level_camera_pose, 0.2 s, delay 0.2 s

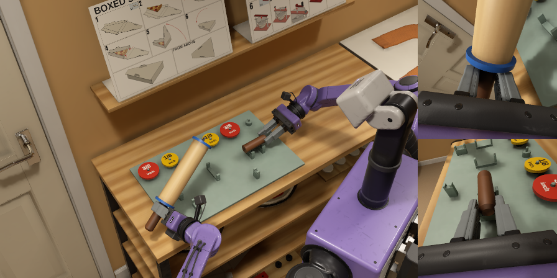R 135 1302 1236, -78 35 -51, -55 0 84, 26. L -195 1255 913, -65 27 71, 54 82 18, 27. Base. Camera 1365, -3 73 69, 100 4 0
R534825559422535449445500584026 L451814478435527571554582518027 B500500500

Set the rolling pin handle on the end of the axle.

R524806554431549446437498578000 L451813478435526572554582519017
